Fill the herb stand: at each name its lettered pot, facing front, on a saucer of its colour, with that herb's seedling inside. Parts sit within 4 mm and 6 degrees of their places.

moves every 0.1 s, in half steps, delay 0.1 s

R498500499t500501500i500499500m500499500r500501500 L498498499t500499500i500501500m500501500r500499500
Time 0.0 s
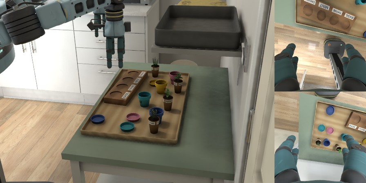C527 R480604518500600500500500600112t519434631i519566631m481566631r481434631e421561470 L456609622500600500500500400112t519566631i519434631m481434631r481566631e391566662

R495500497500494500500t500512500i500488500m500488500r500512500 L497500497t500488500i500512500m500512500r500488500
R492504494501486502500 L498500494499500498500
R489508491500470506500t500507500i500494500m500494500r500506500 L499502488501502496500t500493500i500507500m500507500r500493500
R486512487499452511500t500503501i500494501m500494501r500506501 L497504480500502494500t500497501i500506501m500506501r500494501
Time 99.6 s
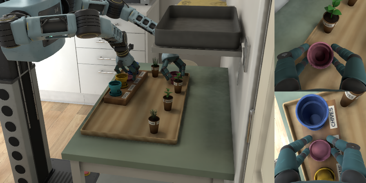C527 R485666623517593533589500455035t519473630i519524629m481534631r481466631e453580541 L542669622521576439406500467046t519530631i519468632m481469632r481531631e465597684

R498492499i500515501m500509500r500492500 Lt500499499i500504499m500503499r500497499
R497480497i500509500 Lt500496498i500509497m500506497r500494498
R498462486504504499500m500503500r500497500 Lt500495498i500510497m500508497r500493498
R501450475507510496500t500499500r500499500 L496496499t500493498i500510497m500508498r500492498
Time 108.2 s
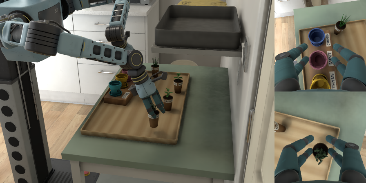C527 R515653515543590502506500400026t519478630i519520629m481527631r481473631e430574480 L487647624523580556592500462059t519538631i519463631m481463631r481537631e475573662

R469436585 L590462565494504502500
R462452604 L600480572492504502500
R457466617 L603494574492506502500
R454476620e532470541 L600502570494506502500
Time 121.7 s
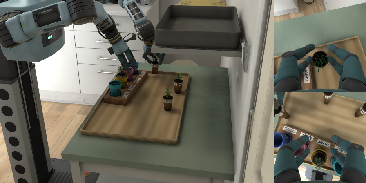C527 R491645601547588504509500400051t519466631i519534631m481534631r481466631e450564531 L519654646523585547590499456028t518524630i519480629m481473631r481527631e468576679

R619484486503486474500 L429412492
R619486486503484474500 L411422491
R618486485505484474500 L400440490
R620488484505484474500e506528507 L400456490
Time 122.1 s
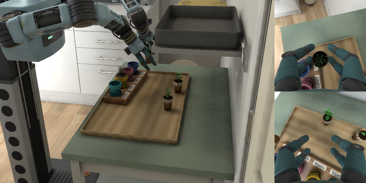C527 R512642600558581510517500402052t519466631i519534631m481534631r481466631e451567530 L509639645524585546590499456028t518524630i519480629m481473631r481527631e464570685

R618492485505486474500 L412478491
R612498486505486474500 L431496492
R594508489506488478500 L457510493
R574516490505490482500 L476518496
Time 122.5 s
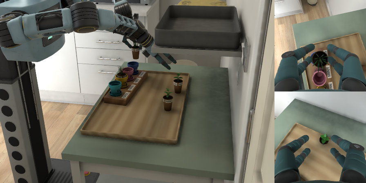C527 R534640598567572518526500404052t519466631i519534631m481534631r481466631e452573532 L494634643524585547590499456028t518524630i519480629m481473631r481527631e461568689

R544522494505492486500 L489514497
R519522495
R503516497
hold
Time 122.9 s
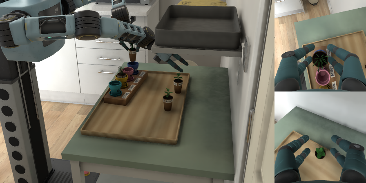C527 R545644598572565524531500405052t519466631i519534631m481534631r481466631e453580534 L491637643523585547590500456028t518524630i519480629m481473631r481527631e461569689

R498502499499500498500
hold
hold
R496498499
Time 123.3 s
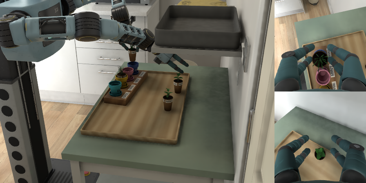C527 R545645598573564524531500405052t519466631i519534631m481534631r481466631e453581534 L491636643523585547590500456028t518524630i519480629m481473631r481527631e461569689

hold
hold
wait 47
R498512499 L498514501
R498528499 L498530501
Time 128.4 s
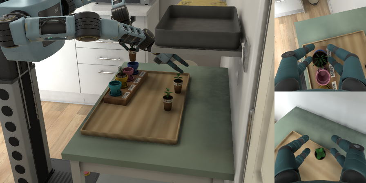C527 R545644598573564524531499405052t519466631i519534631m481534631r481466631e453581534 L491636643523585547590500456028t518524630i519480629m481473631r481527631e461569689

R496544499 L500546500e510512491
R496552499e500548506 L498554499e514512484
R497552497 L498554499
R497546497 L495548497
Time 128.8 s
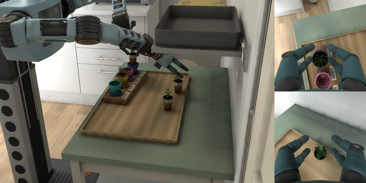C527 R545651598573564524531499405052t519466631i519534631m481534631r481466631e453586536 L491644643523585547590500457028t518524630i519480629m481473631r481527631e463571687

R497534497 L498536499
R496522499 L498524499
R496512499 L498512499
hold
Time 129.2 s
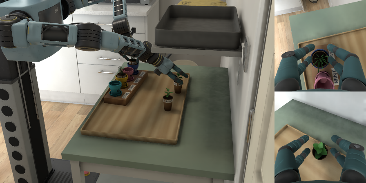C527 R545658598573564524531499405052t519466631i519534631m481534631r481466631e453592537 L491651643523585547590500457028t518524630i519480629m481473631r481527631e464574686

hold
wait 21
R496500499t500504499i500497500m500496500r500503500 L498500499
Rt500512499i500488500m500488500r500512500 L498502499t500502500i500498500m500505498r500496498
R496502499t500512500 Lt500506500i500492501m500499499r500501499
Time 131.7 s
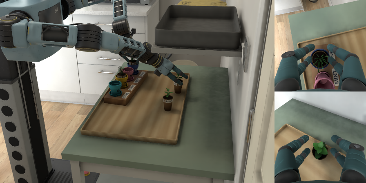C527 R545659598573564524531499405051t519467631i519533631m481534631r481466631e452592537 L491652643523585547590500456028t518524630i519480629m481473631r481527631e464574686

Rt500510500i500489500m500489500r500512500 L498498499t500509501i500488502m500494500r500506500
Rt500499500i500498500m500496499r500503499 L498488499t500508501i500488501m500493500r500506500
Rt500499499i500498499m500493498r500507498 L498476499i500492501r500506501
Rt500499499i500499499 L498452499m500497500r500503500
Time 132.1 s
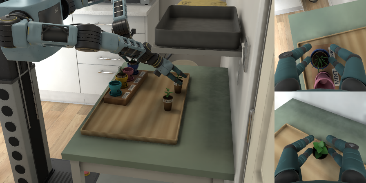C527 R545659598573564524531499405027t519478631i519522631m481528632r481473632e452593537 L491652643523585547590500456045t518532631i519470631m481469631r481531631e464574686

R498496499 L498432501
R497488497 L498418501
R495476497 L498418501
R493452498 L498432499
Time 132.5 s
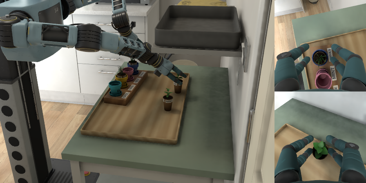C527 R545659598573564524531499405028t519477630i519521630m481527631r481473631e452592537 L491642643523585547590499456051t518533631i519466631m481466631r481534631e462571688

R485430498502502499500 L498452499
R463418493500506500500
R436420486500508500500 L498490499
R408432481500510500500
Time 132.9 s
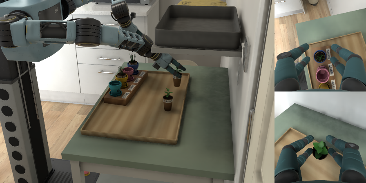C527 R542649597573564523530500405028t519477630i519521630m481527631r481473631e453585532 L491632643523585547590500456051t518533631i519466631m481466631r481534631e460568689

R388446477500512500500
R375460476500512500500
R371470475500514500500e482454449
R369476475501514502500
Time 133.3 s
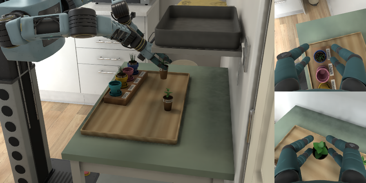C527 R525638593575564518524499403028t519477630i519521630m481527631r481473631e452574520 L491632643523585547590500456051t518533631i519466631m481466631r481534631e460568689

R369478475501514502500
R368476474501512502500
R368478474498512501500
R370482473498514501500e491476488 L498498499
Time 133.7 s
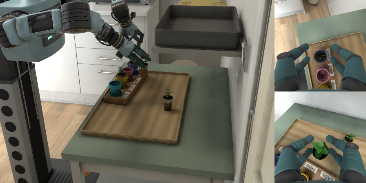C527 R502634588576564513516500401028t519477630i519521630m481527631r481473631e449567513 L491632643523585547590500456051t518533631i519466631m481466631r481534631e460568689

R375486476498514501500e495480497
R391498480501512502500e500490506
R412510482501510502500
R443520489
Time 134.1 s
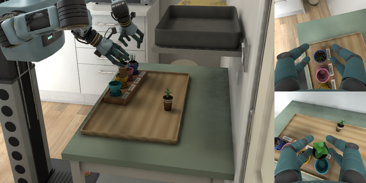C527 R480632583577564507509500400028t519477630i519521630m481527631r481473631e447564511 L491632643523585547590500456051t518533631i519466631m481466631r481534631e460568689

R469524492498504501500
R487518497
hold
hold
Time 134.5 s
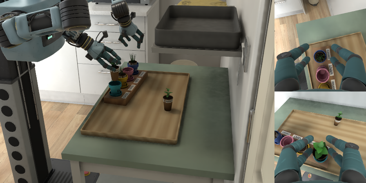C527 R473635582577564505506500400028t519477630i519521630m481527631r481473631e448566513 L491632643523585547590500456051t518533631i519466631m481466631r481534631e460568689

hold
hold
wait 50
R498514499
R497530497
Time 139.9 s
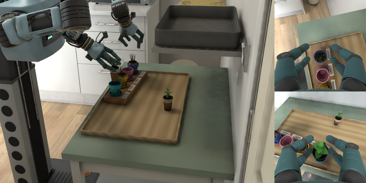C527 R473636582577564504506500400028t519477630i519521630m481527631r481473631e449566514 L491632643523585547590500456051t518533631i519466631m481466631r481534631e460568689

R497546497
R496554499
R498554499
R496550499
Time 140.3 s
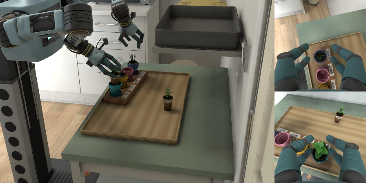C527 R473644582577564504506499400028t519477630i519521630m481527631r481473631e450570516 L491632643523585547590500456051t518533631i519466631m481466631r481534631e460568689

R498536499
R498524499
R498512499
hold
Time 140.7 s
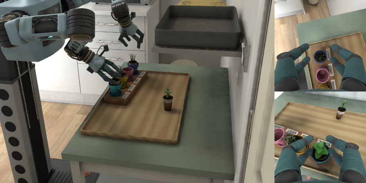C527 R473650582577564504506499400028t519477630i519521630m481527631r481473631e451575518 L491632643523585547590500456051t518533631i519466631m481466631r481534631e460568689

hold
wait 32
R498502499 L501498489500504500500
Rt500498500i500503500m500496499r500504499 L504498478500508500500
R498502499t500493501i500508501m500501500r500498500 L514500459500514500500
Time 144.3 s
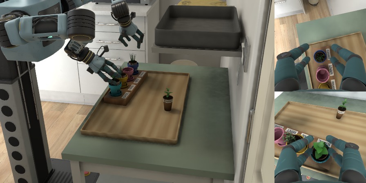C527 R473651582577564504506499400028t519477630i519521630m481527631r481473631e451575518 L491632643523585547590500456051t518533631i519466631m481466631r481534631e460568689

Rt500490501i500511501m500505500r500495500 L523500440500522500500e527484453
Ri500510501m500506500r500495500 L531502417498530501500
Rr500496500 L537504399498536501500
R498490499 L540506388498538499500
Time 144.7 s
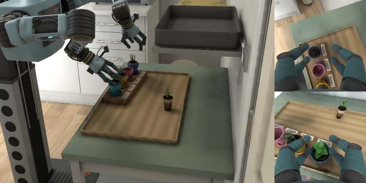C527 R473651582577564504506499400045t519469631i519530631m481531631r481469631e451575518 L496632633528585544584500446051t518533631i519466631m481466631r481534631e465565681

R498478499m500501500 L543508383499540498500
R498454499501496502500 L542510381501540498500
R498434501499490504500 L542514381501540496500
R498424501500484508500 L540518381502540493500
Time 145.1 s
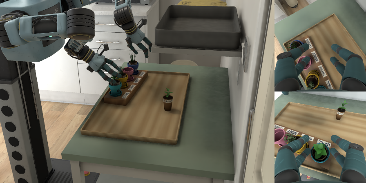C527 R473648582576565505507499400050t519467631i519533631m481533631r481467631e451573517 L504634613537585536569501428051t518533631i519466631m481466631r481534631e472565666

R498428501499478513500e464438445 L543520383502538491500
R498448492499476513500 L546524386502538491500
R494468479497474513500 L550526387501536489500
R489486453496470516500 L553524390503536489500
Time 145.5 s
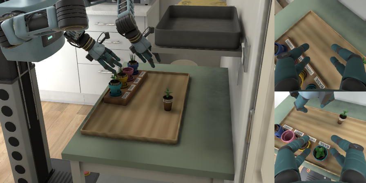C527 R473636581571569513518500402050t519467631i519533631m481533631r481467631e446563508 L513637593548583529551501414051t518533631i519466631m481466631r481534631e475568649

R486496425495466520500 L553522390501538489500
R479500398492458523500 L553512388501540489500
R474500383488452526500 L549506391499542488500
R471500379486448526500e351514385 L543504406499540490500
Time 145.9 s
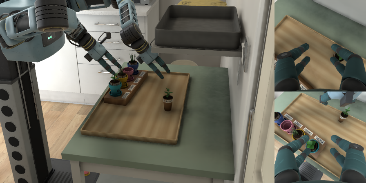C527 R471635570559578523538499408050t519467631i519533631m481533631r481467631e432559488 L524642573557580519531501405051t518533631i519466631m481466631r481534631e475574633

R472502383486448525500e360546405 L535508424500536492500
R475514401487452522500e392568430 L526512450498526494500
R480524420486460518500e428566455 L515516473
R486530450489472513500e468548480 L506512490
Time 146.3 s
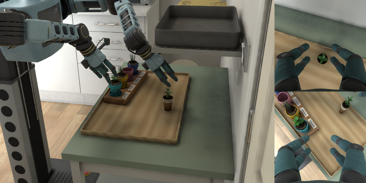C527 R466635549538587532565499424050t519467631i519533631m481533631r481467631e407566469 L531643558563577507510500400051t518533631i519466631m481466631r481534631e473578624

R493530475490484509500e496532493 L502506499499504498500
R496520493e506514498
R498508499497498503500
hold
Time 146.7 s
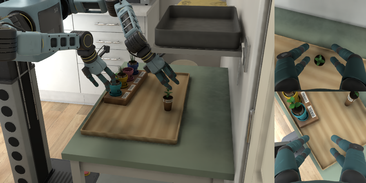C527 R465640542529590532575500433050t519467631i519533631m481533631r481467631e403573466 L532645556564577504507500400051t518533631i519466631m481466631r481534631e473579623

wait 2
R499500502
hold
R499500504 L499498504
R500500506 L500498506
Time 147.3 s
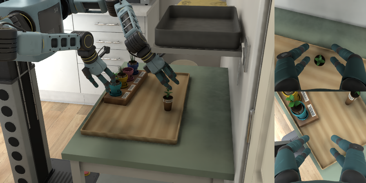C527 R465641542528591531575500434050t519467631i519533631m481533631r481467631e404572466 L532645556564577504507500400051t518533631i519466631m481466631r481534631e473579623

R500500506
hold
hold
hold
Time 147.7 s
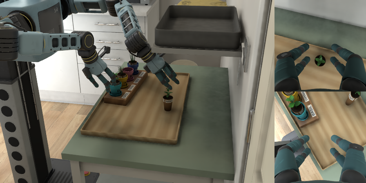C527 R465641543528591531575500433050t519467631i519533631m481533631r481467631e404572466 L532645557564577504507500400051t518533631i519466631m481466631r481534631e473579624

L494514502
L490530503
L490546503
L494552502
L497552503
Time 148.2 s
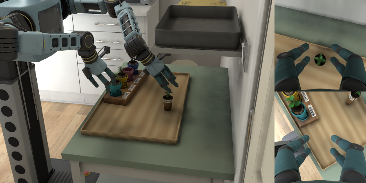C527 R465641543528591531575500433050t519467631i519533631m481533631r481467631e404572466 L531649556564577504507500400051t518533631i519466631m481466631r481534631e473581623

L499548502
L499536502
L499524502
L497514503
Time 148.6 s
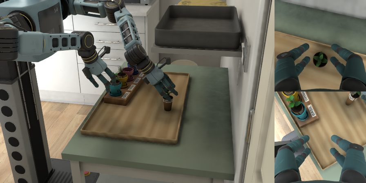C527 R465641542528591531575500433050t519467631i519533631m481533631r481467631e404572466 L531658556564577504507500400051t518533631i519466631m481466631r481534631e472586621

hold
hold
hold
L499500502t500494500i500506500m500506500r500494500
Lt500488500i500512500m500512500r500488500
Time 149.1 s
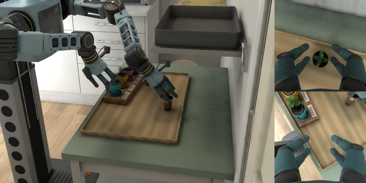C527 R465641543528591531575500433050t519467631i519533631m481533631r481467631e404572466 L531660556564577504507500400051t518533631i519466631m481466631r481534631e472587621

Lt500488500i500512500m500512500r500488500
L499500502t500499500i500504500m500505500r500495500
Lt500500499i500503499m500504499r500496499
Lt500499499i500504498m500507498r500493498
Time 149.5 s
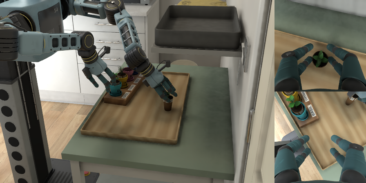C527 R465641543528591531575500433050t519467631i519533631m481533631r481467631e404572466 L531660556564577504507500400030t518523631i519477631m481473632r481527632e472587621

hold
L499498502498498501500
L494494508498496501500
L488490518499492502500
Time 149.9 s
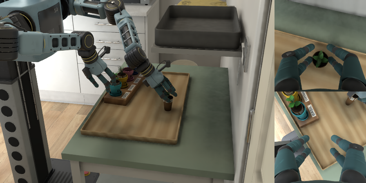C527 R465641543528591531575500433050t519467631i519533631m481533631r481467631e404572466 L531660556564577504507500400026t518522630i519480630m481473631r481527631e472588621

L478482535499484504500
L469474554500474506500
L458466574500466508500e513460542
L449460588498458509500
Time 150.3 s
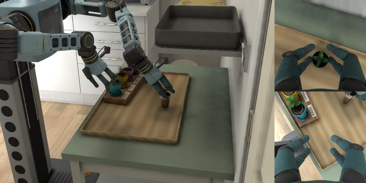C527 R465641542528591531575500434050t519467631i519533631m481533631r481467631e404572466 L528658561562578509515499401026t518522630i519480629m481473631r481527631e473585624

L439456597498456509500
L434456601500456506500
L432458601501460504500
L430460602502462501500
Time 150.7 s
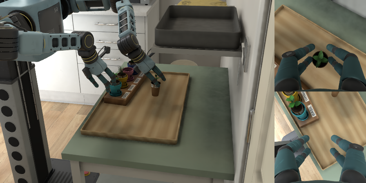C527 R465641543528591531575500434050t519467631i519533631m481533631r481467631e404572466 L517651577555581522539498408025t518522630i519480629m481473631r481527631e476577635

L427460598502462501500
L427460598502462499500
L427462598504460499500
L428462600506456498500
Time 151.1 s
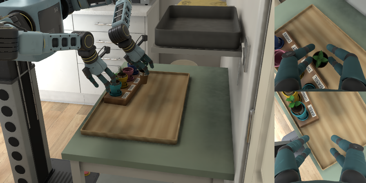C527 R465641543528591531575500434050t519467631i519533631m481533631r481467631e404572466 L504644594548581533559498419025t518522630i519480629m481473631r481527631e476571647

L430464600506452498500e488464547
L434468599508450498500e484456542
L441476589508452498500e484458533
L450484576508458498500e485464521
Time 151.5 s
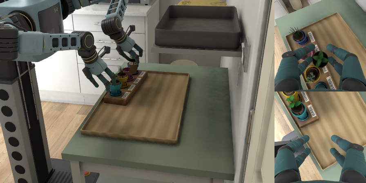C527 R465641543528591531575500434050t519467631i519533631m481533631r481467631e404572466 L492637612539579547578499437025t518522630i519480629m481473631r481527631e474565657

L465496553506470498500e491476511
L478504535504480499500
L488506518
hold
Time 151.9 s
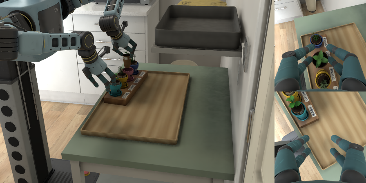C527 R465641543528591531575500434050t519467631i519533631m481533631r481467631e404572466 L484636622530577556589499454025t518522630i519480629m481473631r481527631e472561660

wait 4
L498500501
hold
hold
L498500501
hold
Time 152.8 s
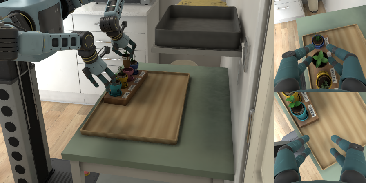C527 R465641543528591531575500433050t519467631i519533631m481533631r481467631e404572466 L484637623529577557590500456025t518522630i519480629m481473631r481527631e472561660

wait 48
L501514502
L505528503
L505544503
L502552501
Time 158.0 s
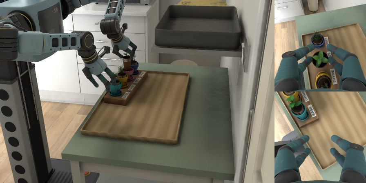C527 R465641543528591531575500433050t519467631i519533631m481533631r481467631e404572466 L484640623529577557590500456025t518522630i519480629m481473631r481527631e472562660

L498552501
L496548501
L498536501
L498524501
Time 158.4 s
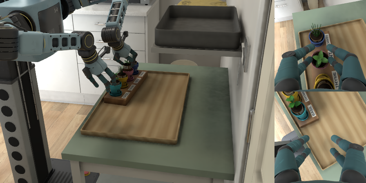C527 R465641543528591531575500433050t519467631i519533631m481533631r481467631e404572466 L485649623529577557590500456025t518522630i519480629m481473631r481527631e474567657

L498512501
hold
hold
hold
hold
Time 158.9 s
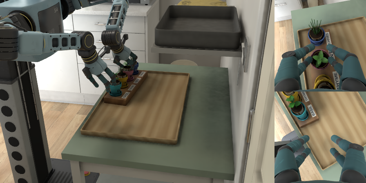C527 R465641543528591531575500433050t519467631i519533631m481533631r481467631e404572466 L485651623529577557590500456025t518522630i519480629m481473631r481527631e475569656

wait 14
L499500502
L499502502t500506500i500494501m500500499r500499499
Lt500515501i500484502m500491500r500509500
Lt500520501i500478502m500485500r500515500
L498490501m500485500r500515500
L498476501i500489500m500490500r500510500
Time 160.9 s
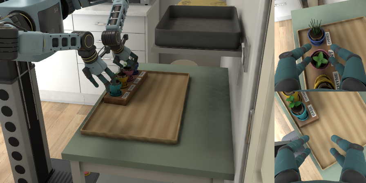C527 R465641543528591531575500433050t519467631i519533631m481533631r481467631e404572466 L485652623529577557590500456050t518535631i519468631m481467631r481533631e475569656

L498452501
L498432499
L492424488498498501500
L487428476497498503500i500499500
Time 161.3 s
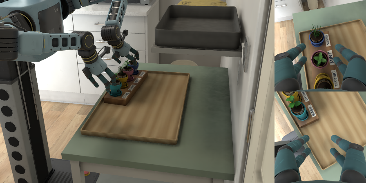C527 R465641543528591531575500434050t519467631i519533631m481533631r481467631e404572466 L485645623529577557590499456068t518543631i519458631m481457631r481543631e474565658

L475452461e495474474
L460476451497500503500e495472450
L431494450e495470435
L403502456495500504500e495480437
